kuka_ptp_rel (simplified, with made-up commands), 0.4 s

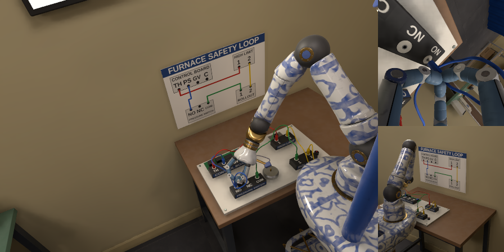R joints -8 38 24 127 67 31 -146, 312 334 85, -24 63 -74, -25 69 68, 1, tips 0 -6 130, 9 4 133, -8 3 133. Torso joints 530. Base. Camera -289 593 947, 76 -16 -63, -35 -92 -19

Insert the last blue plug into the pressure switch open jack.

PTP_REL {A1 0.42, A2 2.23, A3 0.44, A4 -0.40, A5 1.06, A6 -1.30, A7 -2.21}
